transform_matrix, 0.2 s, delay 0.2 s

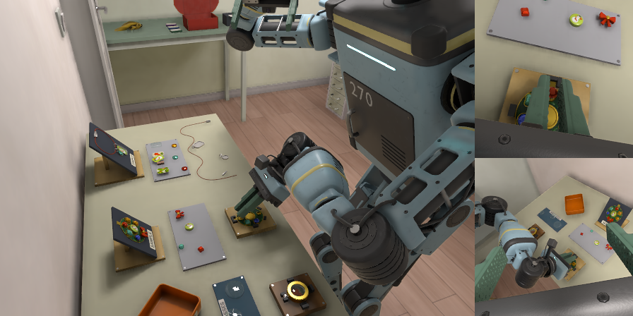R 350 -124 1253, 43 73 -53, 85 -52 -2, 110. L 435 14 844, 73 3 -69, 5 -100 1, 11. Camera 625 614 1429, -24 -79 -56, -96 29 0
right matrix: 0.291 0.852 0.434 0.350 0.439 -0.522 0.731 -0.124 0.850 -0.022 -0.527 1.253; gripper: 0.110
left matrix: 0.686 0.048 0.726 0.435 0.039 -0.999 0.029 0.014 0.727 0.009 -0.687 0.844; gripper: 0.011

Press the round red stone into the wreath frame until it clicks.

left matrix: 0.686 0.047 0.726 0.436 0.038 -0.999 0.029 0.014 0.727 0.008 -0.687 0.835; gripper: 0.000
